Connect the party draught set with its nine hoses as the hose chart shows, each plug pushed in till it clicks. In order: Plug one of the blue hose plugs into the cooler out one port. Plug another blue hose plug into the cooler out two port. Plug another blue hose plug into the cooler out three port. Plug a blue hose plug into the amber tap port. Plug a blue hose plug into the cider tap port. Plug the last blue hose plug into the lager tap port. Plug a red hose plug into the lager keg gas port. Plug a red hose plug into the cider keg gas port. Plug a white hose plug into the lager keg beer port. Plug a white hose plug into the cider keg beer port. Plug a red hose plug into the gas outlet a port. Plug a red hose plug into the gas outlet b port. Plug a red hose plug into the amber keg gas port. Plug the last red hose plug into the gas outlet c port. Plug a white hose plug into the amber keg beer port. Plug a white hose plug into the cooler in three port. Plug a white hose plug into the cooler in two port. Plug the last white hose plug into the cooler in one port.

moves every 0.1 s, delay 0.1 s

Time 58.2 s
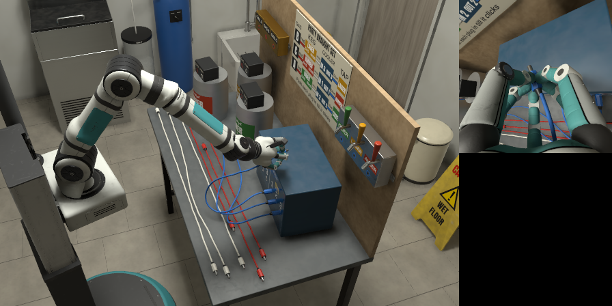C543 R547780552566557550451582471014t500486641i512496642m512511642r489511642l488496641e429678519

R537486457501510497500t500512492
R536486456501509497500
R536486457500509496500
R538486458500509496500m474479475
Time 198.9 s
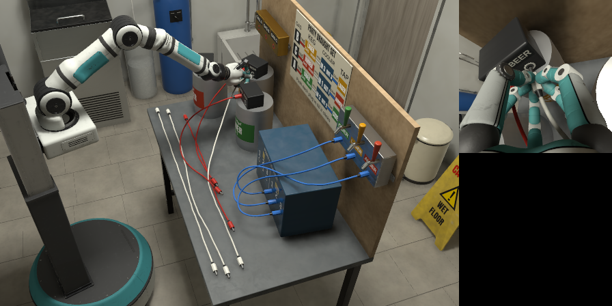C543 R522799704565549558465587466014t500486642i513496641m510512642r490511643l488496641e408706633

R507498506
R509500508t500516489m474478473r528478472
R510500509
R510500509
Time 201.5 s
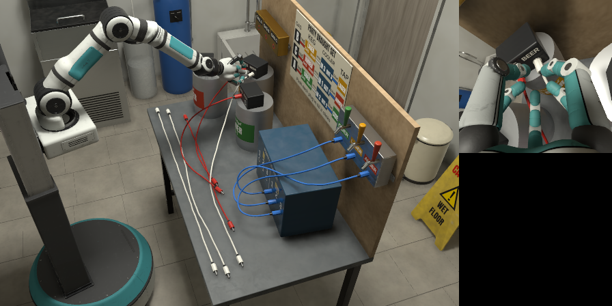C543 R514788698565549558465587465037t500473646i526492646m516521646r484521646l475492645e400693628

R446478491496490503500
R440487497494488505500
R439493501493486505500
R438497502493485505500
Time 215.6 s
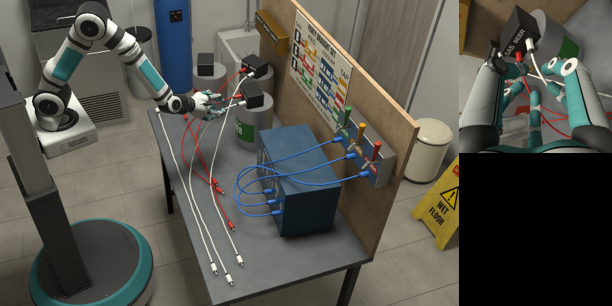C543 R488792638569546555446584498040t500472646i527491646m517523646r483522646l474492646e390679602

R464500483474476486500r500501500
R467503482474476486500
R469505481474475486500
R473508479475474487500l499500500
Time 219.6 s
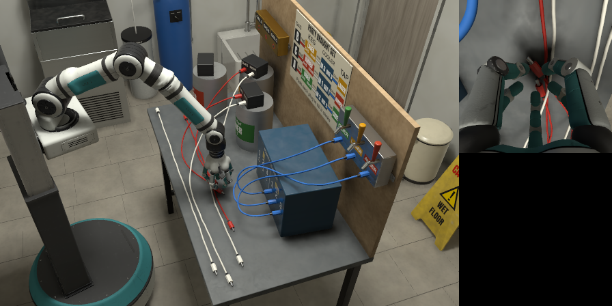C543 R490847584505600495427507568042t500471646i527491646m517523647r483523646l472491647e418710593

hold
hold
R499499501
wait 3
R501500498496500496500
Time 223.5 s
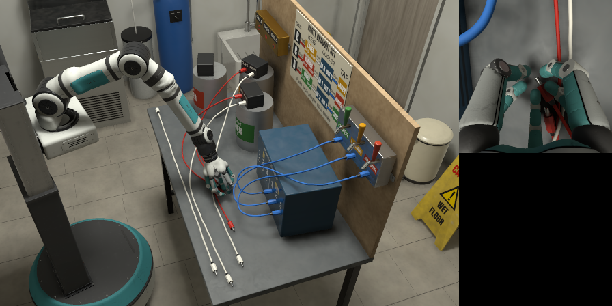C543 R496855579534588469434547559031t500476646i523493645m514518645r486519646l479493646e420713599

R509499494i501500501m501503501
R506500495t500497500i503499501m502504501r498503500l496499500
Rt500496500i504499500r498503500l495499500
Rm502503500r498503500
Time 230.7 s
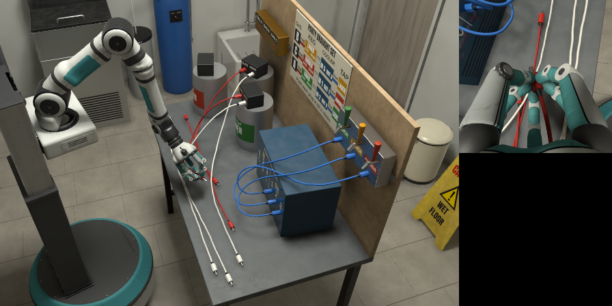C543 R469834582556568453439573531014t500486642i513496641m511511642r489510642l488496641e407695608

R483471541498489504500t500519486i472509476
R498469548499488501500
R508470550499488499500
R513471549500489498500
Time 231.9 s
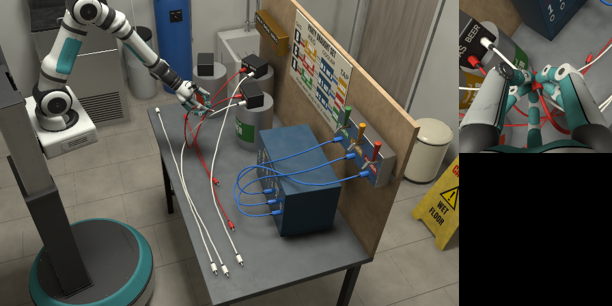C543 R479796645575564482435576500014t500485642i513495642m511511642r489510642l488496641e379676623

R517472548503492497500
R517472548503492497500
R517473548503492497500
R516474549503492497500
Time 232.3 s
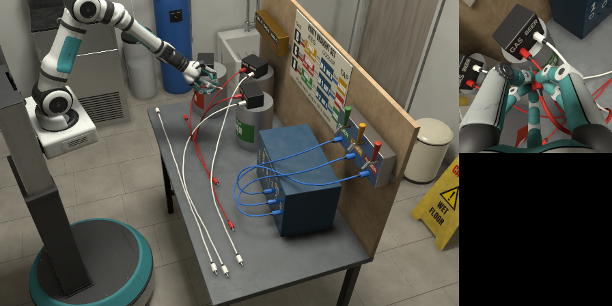C543 R487784667579561494438579495014t500485642i513495642m511511642r489510642l488496641e377676627

R517475549504492497500
R517476550504492497500
R517478551503492498500t500514491i478508484m483482483r517482483l521507484
R518480552503492497500t500513492i480508485m484483484r516484484l519507485
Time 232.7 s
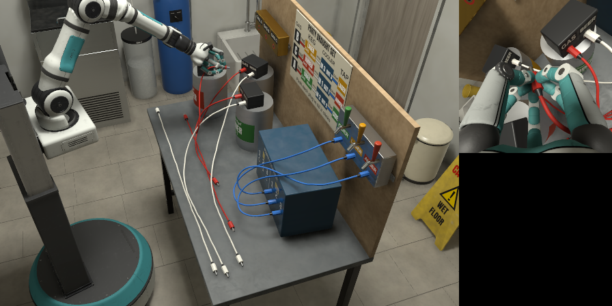C543 R494774690581558506442581492014t500485642i513495642m511511642r489510642l488496641e379679632

R518483551504492497500t500514491i478508483m483482483r517482482l521507484
R518485552504492497500t500516489i475509480m481479479r519480479l524508481
R519485552504493496500t500519487i472510476m479477475r521477475l527509477
R520487552505493495500
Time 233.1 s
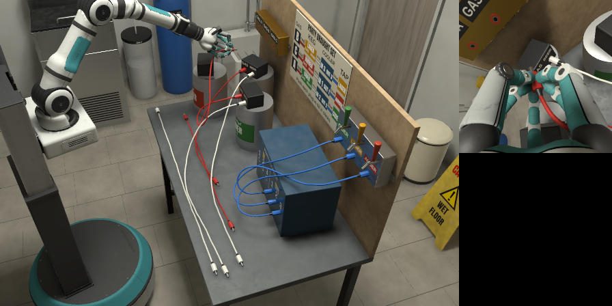C543 R503767714582554517447584489014t500486642i513496642m511511642r489510642l488496641e383686640

R522489549505494495500
R524490544505495495500t500518487
R526492535505496495500
R526495526504498495500t500520485i471509475m479475474r521476475
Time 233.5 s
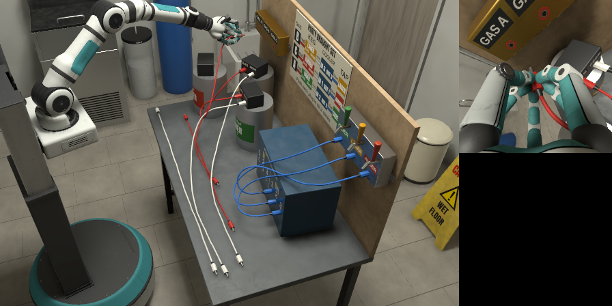C543 R513763736584547527453588491013t500486642i513496641m511511642r489510642l488496640e390698649

R524497516504499495500
R520498508504499496500
R512498501
hold
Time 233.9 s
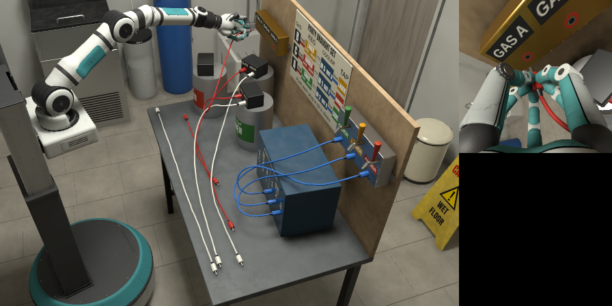C543 R523762742586541531458591494013t500487642i513495641m511511642r489510642l488496640e397711654

hold
hold
hold
hold
R500499497
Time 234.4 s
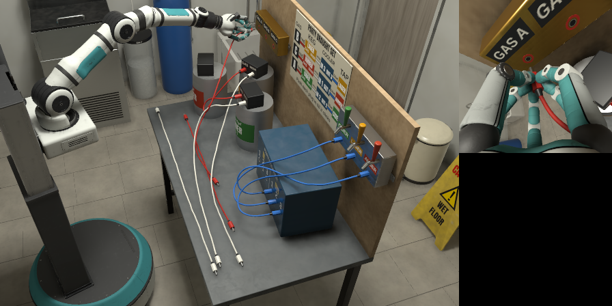C543 R523762742586541531459591494013t500487642i513495641m511511642r489510642l488496640e397712654

hold
hold
hold
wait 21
R502497498501501502500
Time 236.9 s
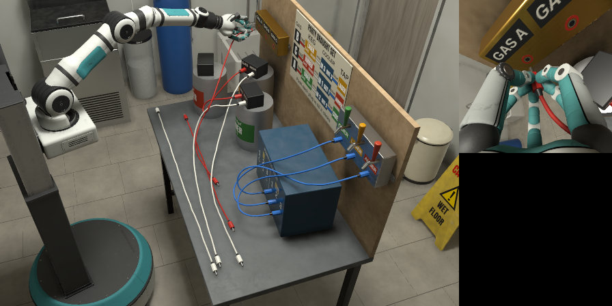C543 R524762742586541531459591494013t500487642i513495641m511511642r489510642l488496640e397712654

R504495498502502503500
R505494499502502504500
R505494499502501504500
R505496500
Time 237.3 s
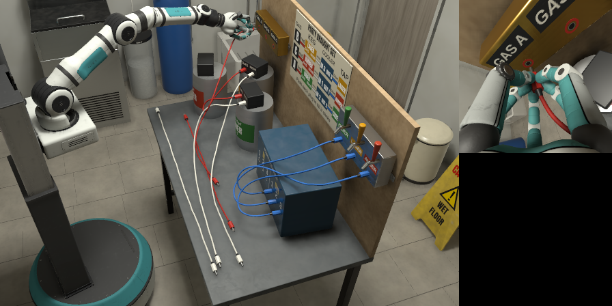C543 R526760742584544530454589498013t500487642i513495641m511511642r489510642l488496640e399714655

R505498500
R505498500
R506498500
R508499501
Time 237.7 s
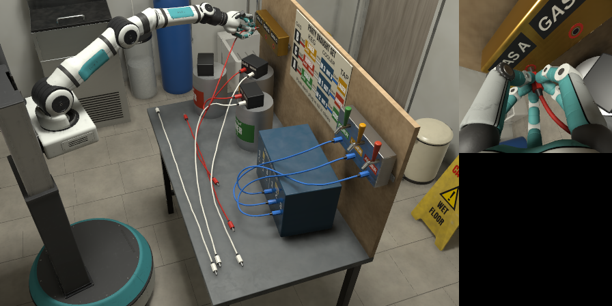C543 R528760743584545531453588498013t500487642i513495641m511511642r489510642l488496640e400717655

R511499502
R514499502
R513500502
R511501501
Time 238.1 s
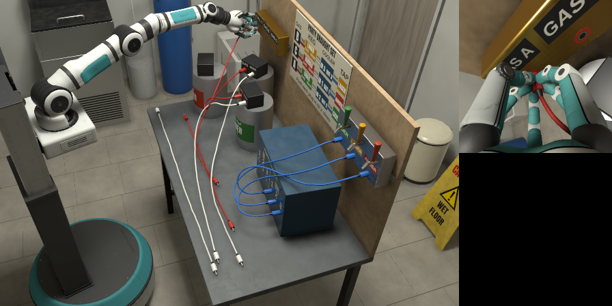C543 R532760745584545530453588498013t500487641i513496641m511511642r489510642l488497640e403727657

hold
R504500498
R500500497
R498499496
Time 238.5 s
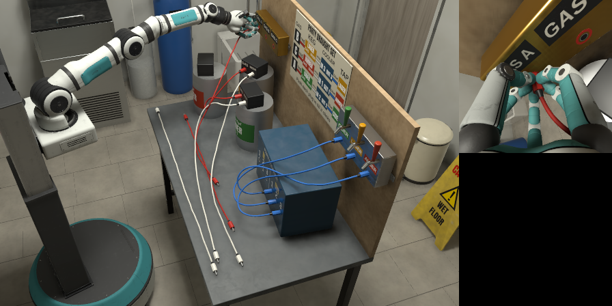C543 R532760745584545531453588498013t500488641i513496641m511512642r489510642l488497640e404731658

R497499496
R497499496
hold
Rt500520486i472510476m479475475l528509477
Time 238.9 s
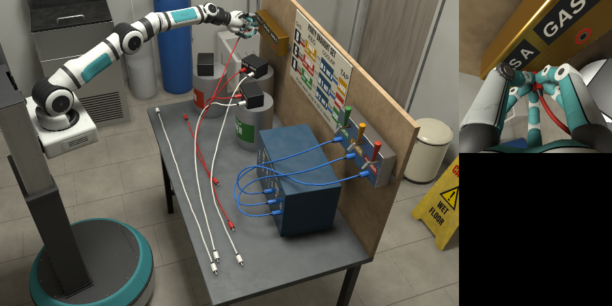C543 R532760745584545531454589498013t500487641i513495641m511511642r489510642l488496641e403725657

hold
Rt500516489i478508483m483480482r517481482l522507483
R499499497t500506497i492503495m494493495r506493495l508503495
Rt500500499i499500500m500500499r500499500l500500499
R498499497t500500499i500500499m500500499r500501500l499500500
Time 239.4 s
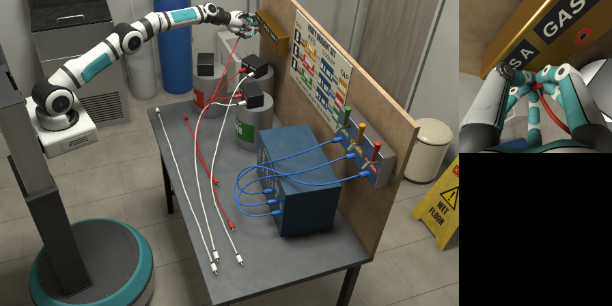C543 R531760744584545531454589498015t500486642i514495642m512512643r489510642l488496641e403725657

R496499496t500500499i500500499m500500499r500500499
R492499495t500500499i500500499m500500499r500500499l500500499
R488498494t500498499i502499499m501502499r499502499l498499499
R484497493t500496500i504499500m502503500r499503499l497499499
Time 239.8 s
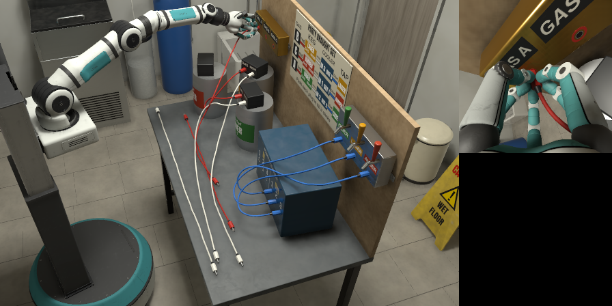C543 R530760744584545531454589498018t500484642i515495642m513513643r487512643l485496642e402721656

R481495492m501503500
R477488491t500494502i506498502m502505502r498505502l494498502
R472482488t500493503i507498503m502506503r498507503l493497504
R463481482499500503500t500493504i507498504m502507504r498507504l492497505
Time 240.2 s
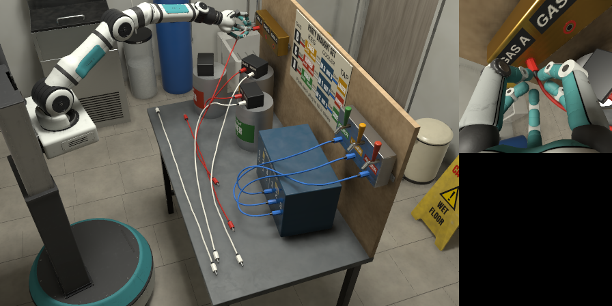C543 R521757741584544531454589498027t500479643i519493642m515517643r486516643l481494642e396709653

R455485477498500506500t500494503i506498504r498506503l494498504
R450491474498500507500t500496502l496499502
R447497472497500509500i503499501
R447503469496501510500l498499501
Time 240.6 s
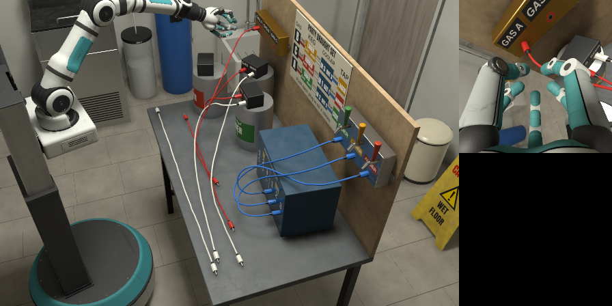C543 R501752731580551530447585496040t500472646i526491646m517523647r484522646l474492646e384689645

R450508466496502510500
R456514461497503510500
R462519455497504510500
R470523451496506511500
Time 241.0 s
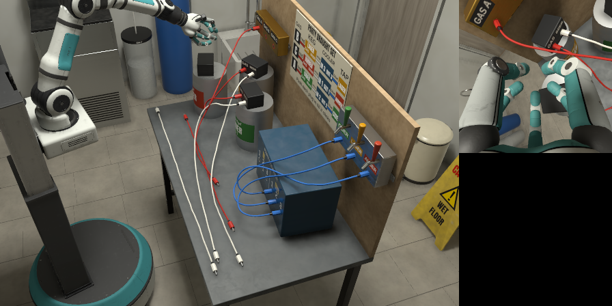C543 R480757716573563525436577495040t500472646i527491646m517523647r483523646l473491647e371676634

R476525449496507511500
R481528448497508511500r500501500
R485529446497510511500
R489529446497511511500
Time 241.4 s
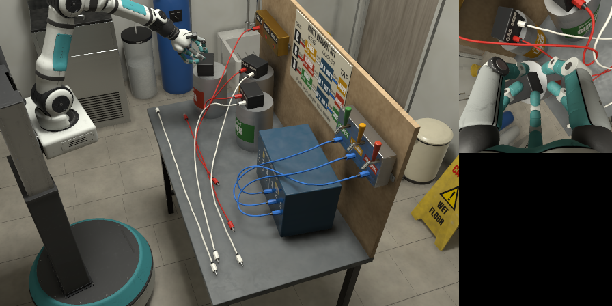C543 R469768694565575515425566499041t500472646i527491646m517523647r483523646l473491647e365671624

R491529447498512511500
R491530447498513511500
R490529446498513510500
R490529446498513510500
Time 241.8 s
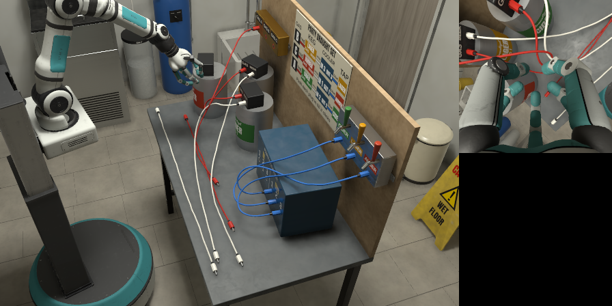C543 R465782671554584502416553512041t500472647i527491646m517523647r483523646l473491647e365669620

R490529447499514511500
R491530447499515511500
R491529447499516511500
R491529447500517511500
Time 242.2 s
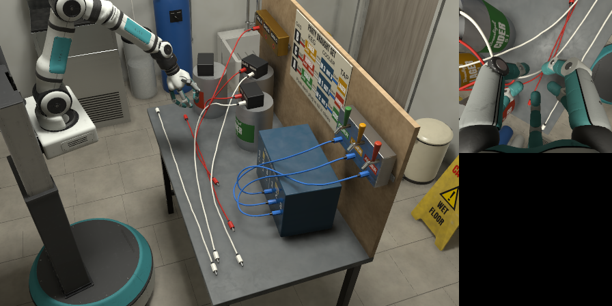C543 R460796647539592491413540530041t500472647i527491646m517523647r483523646l473491647e369670617

R491529447501517510500
R491530446501517510500
R491529446501518510500
R493530447501519509500
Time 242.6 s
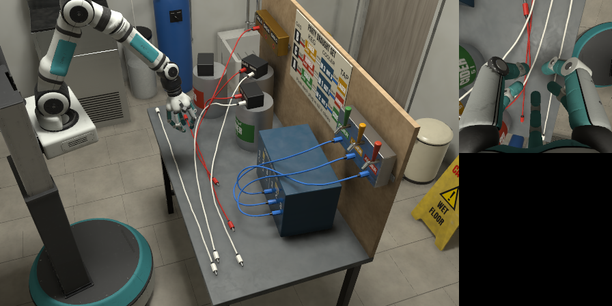C543 R456809624520597485419525553041t500472647i527491646m517523647r483523646l473491647e377672613

R497531447502519509500
R505531448502519507500
R516530453503519505500
R533525468503515501500
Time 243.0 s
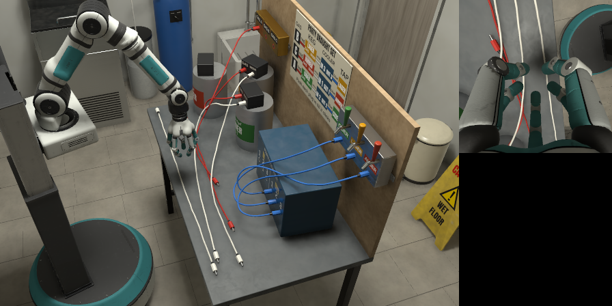C543 R456823601503599485435514575041t500472647i527491646m517523647r483523646l473491647e390679606

R547519484503510497500
R553517497503506495500
R551518504504504495500
R538523506503503497500
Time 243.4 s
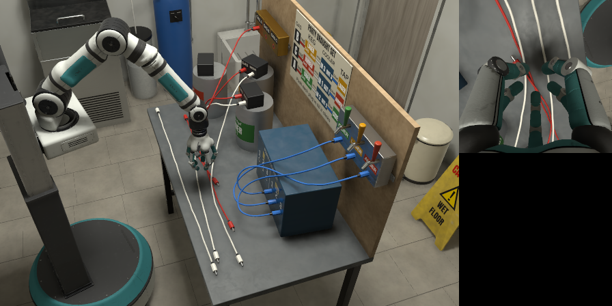C543 R476833595504599490447511584041t500472647i528491646m517523647r483523646l473491647e405692601

R524528505502502499500
R512527503502502500500
R504522501502501501500
R500512500
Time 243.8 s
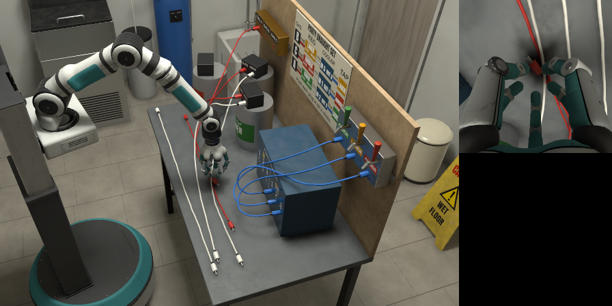C543 R486845597504600494451507587041t500472647i527491646m517523647r483523646l473491647e415705601

R499503500500500500500
hold
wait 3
R499499501
R498499502
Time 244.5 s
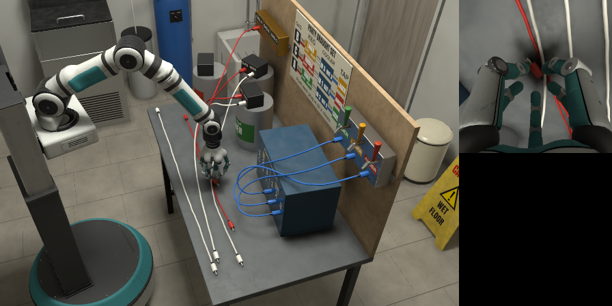C543 R486847597503600494451507587041t500472647i527491646m517523647r483523646l473491647e417708600

hold
hold
hold
R501500497495500497500
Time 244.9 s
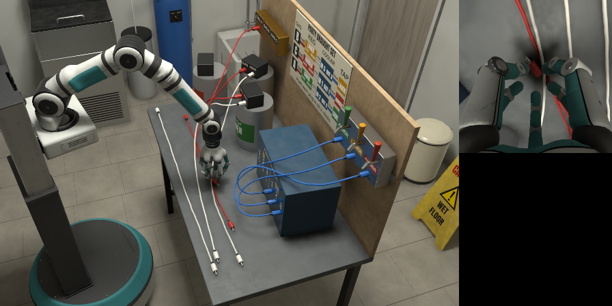C543 R486847597503600494450507587041t500472647i527491646m517523647r483523646l473491647e416707601

R502502495490500494500
R503503495488500493500
R503503495488501493500
R503502495488501492500
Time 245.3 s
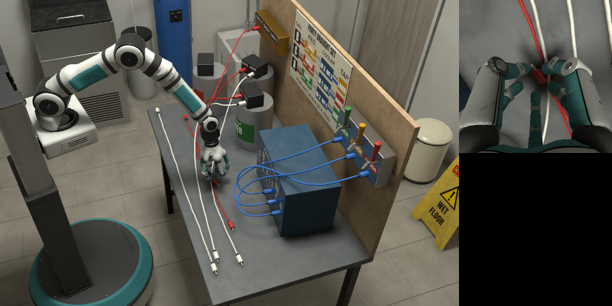C543 R487848595511597480452523585041t500472647i527491646m517523647r483523646l473491647e416707604

R502502495488500492500
R502503494488500493500
R503504494488500493500
R502508497
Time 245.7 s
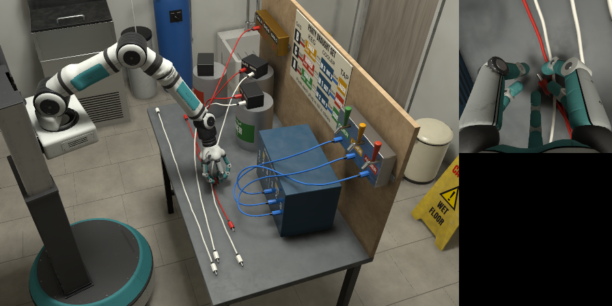C543 R489849592521591463456542579041t500472647i527491646m517523647r483523646l473491647e417709608

R500512499497500498500
R500510499
R499507500500500500500
R499503500
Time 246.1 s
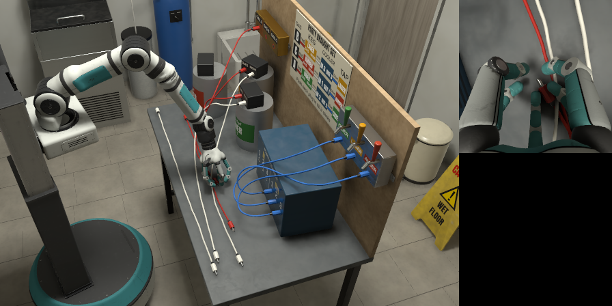C543 R490854592523588459457547577041t500472647i527491646m517523647r483523646l473491647e419713610

Rm500501500
Rm500502500
Rt500503500i497501500m498499500r501498500l504501500
Rt500502499i498501499r501498499l503501498
Rt500502499i497501499m498498499r501498499l504501498
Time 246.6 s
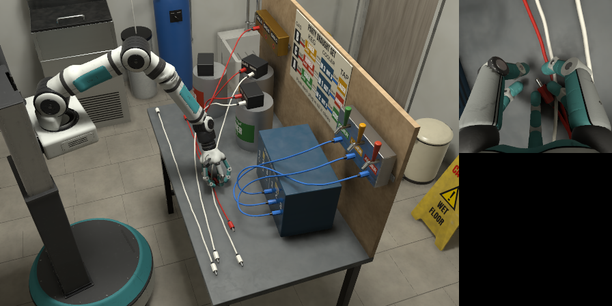C543 R490854592523588459457547577040t500472647i527491646m517521646r483523646l473491647e419714610

Rt500502500i499501500m499500500r501499500l502501500
Rt500501500i499501500m499500500r501499500l501501500
Rm499500500
Rt500501500i498501500m498499500r501498500l502501500
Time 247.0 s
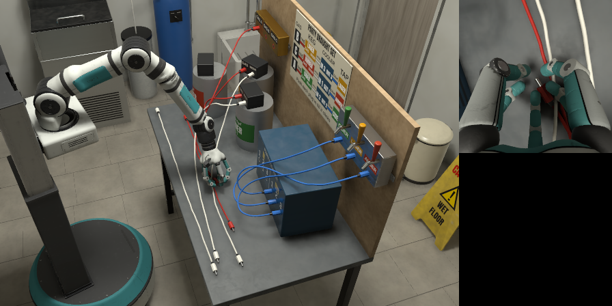C543 R490855592523588459457547577035t500475646i525492646m515520646r484522646l476492646e419714610

Rl501500500
Rl501500500
Rt500501500i499500500m499499500r501499500l501500500
Rt500499501i500500501m501501501r501500501l499499501
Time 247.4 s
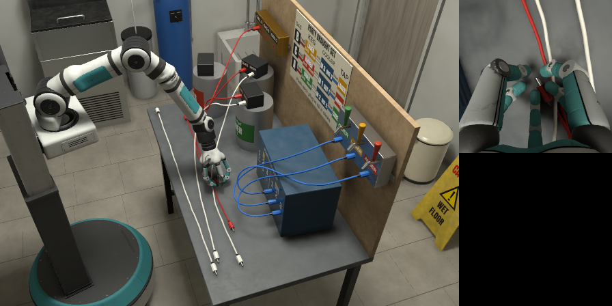C543 R489855592523588459457547577033t500476646i523493646m514519646r485520646l478493646e419714610

hold
R501499497m501502502
R503499494m501502501l499500500
R507500490m500502501
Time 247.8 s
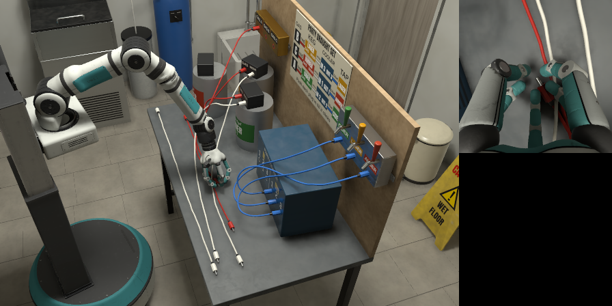C543 R490854591523588459457547577034t500475647i523493647m515520647r485520647l477492647e419714610

R511500485
R514499482
R515498481
R513499484m499500499
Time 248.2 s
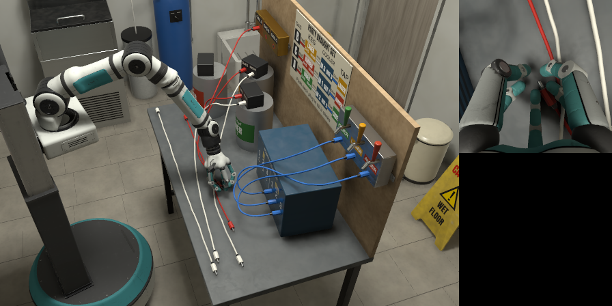C543 R495855584523588459457547577035t500475647i523493647m515521647r485520647l476492647e421716606

R508499488
R504499493t500497499i503499499m501501499r498502499l497499500
Rt500496500i504498500m502502500r497503500l496499500
hold
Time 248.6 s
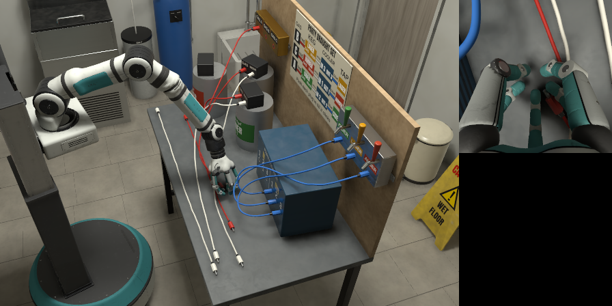C543 R499855580523588459457547577036t500473647i524492646m515521646r485521646l475492646e422718603

hold
Rm501501500
Rr500501500
R499497500
R499493500
R498490501503500502500
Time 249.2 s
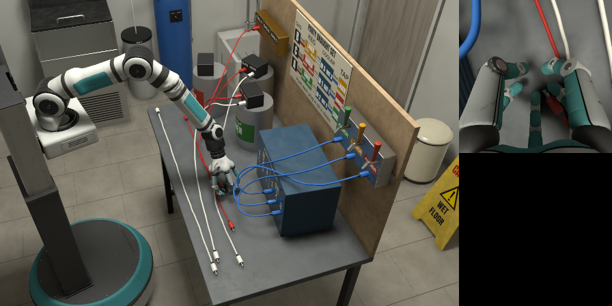C543 R499854580523588459457547577042t500471647i527491647m517523647r483523647l473491647e422718603

R496489504510500506500
R496489505515500508500
R496489506516500509500
R495490507516500509500
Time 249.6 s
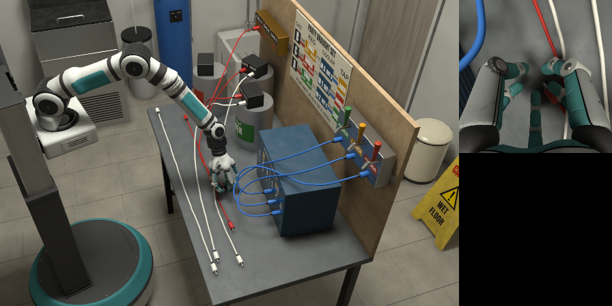C543 R498850582517594471454534582042t500471647i527491647m517523647r483523647l473491647e420714600

R496490508517500509500
R497491506513500507500
R498495503507499504500
hold
